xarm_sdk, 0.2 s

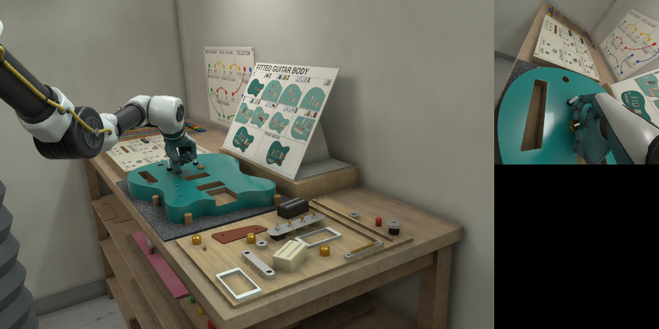R 648 -223 892, 0 0 -100, 98 17 0, 3, tips 8 34 107, 26 60 109, 7 45 75, -10 41 67, -21 40 60. Base. Camera -462 -683 1272, 93 22 -30, 21 -98 -7
arm.set_servo_cartesian([647.5, -222.7, 892.0, 179.8, 0.1, 100.0])
arm.set_gripper_position(29)
arm.move_thumb(8.5, 34.1, 106.6)
arm.move_index(25.7, 60.2, 108.7)
arm.move_middle(6.7, 44.7, 75.3)
arm.move_ring(-9.7, 41.3, 67.5)
arm.move_little(-20.9, 40.2, 60.3)
base.move(0.0, 0.0, 0.0)

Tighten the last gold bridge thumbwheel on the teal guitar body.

arm.set_servo_cartesian([647.0, -221.9, 890.9, 179.8, 0.0, 100.0])
arm.set_gripper_position(4)
arm.move_thumb(16.6, 36.1, 104.6)
arm.move_index(20.1, 56.8, 105.7)
arm.move_middle(6.7, 44.6, 75.0)
arm.move_ring(-9.7, 41.3, 66.7)
arm.move_little(-20.7, 40.2, 60.4)
base.move(-0.1, 0.0, 0.0)
